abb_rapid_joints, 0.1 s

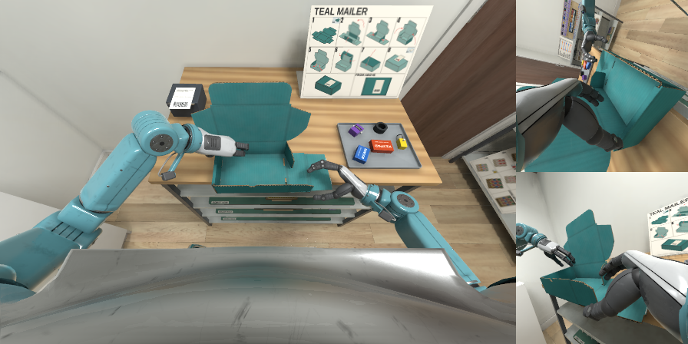R joints -12 33 -5 99 125 -49 -45, 352 -172 47, -3 92 -39, 91 18 37, 67, tips 15 5 124, 21 87 125, 4 88 125. L joints 27 31 -34 122 48 -71 -50, 435 93 94, 48 0 -88, 1 100 0, 80, tips 15 1 124, 21 -94 126, 4 -94 125. Torso joints 331. Base. Head 0 62. Camera 124 0 548, 47 0 -88, 0 -100 0
T_ROB_R: MoveAbsJ [-12.4,33.4,-5.0,99.1,125.4,-48.7,-45.4], vmax, fine, tool0;
T_ROB_R: g_MoveTo 67.2;
T_ROB_R: Set_thumb [14.7,5.1,124.4];
T_ROB_R: Set_index [21.1,86.5,125.4];
T_ROB_R: Set_middle [4.1,88.1,125.4];
T_ROB_L: MoveAbsJ [26.5,31.3,-34.3,122.4,48.1,-71.1,-49.9], vmax, fine, tool0;
T_ROB_L: g_MoveTo 80.3;
T_ROB_L: Set_thumb [15.0,1.0,124.4];
T_ROB_L: Set_index [21.2,-94.3,125.6];
T_ROB_L: Set_middle [4.2,-94.3,125.5];
Set_torso [331.4];
Set_base [0.0,0.0,0.0];
Set_head [-0.1,62.0];

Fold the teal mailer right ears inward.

T_ROB_R: MoveAbsJ [-12.1,32.3,-7.0,100.5,123.4,-46.6,-44.5], vmax, fine, tool0;
T_ROB_R: g_MoveTo 59.5;
T_ROB_R: Set_thumb [15.2,14.1,123.9];
T_ROB_R: Set_index [21.1,77.9,124.9];
T_ROB_R: Set_middle [4.1,85.9,125.4];
T_ROB_L: MoveAbsJ [32.9,26.5,-36.0,115.7,53.6,-78.4,-46.0], vmax, fine, tool0;
T_ROB_L: g_MoveTo 80.4;
T_ROB_L: Set_thumb [15.6,1.0,124.2];
T_ROB_L: Set_index [21.2,-94.4,125.6];
T_ROB_L: Set_middle [4.2,-94.5,125.5];
